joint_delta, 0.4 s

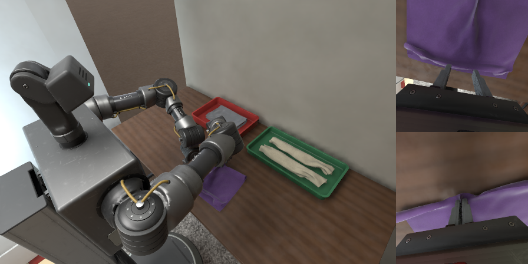R joints 80 -10 -126 53 -57 11 -24, 564 -16 834, 0 0 -100, 5 -100 0, 4. L joints 84 -7 -113 100 -69 -12 19, 389 -21 897, 4 0 -100, 4 -100 1, 50. Torso joints 835. Base. Camera 54 -508 1755, 45 58 -68, 73 -67 -9

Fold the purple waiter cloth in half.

R497499497495501501498503 L500500500499500501499500 B500500500
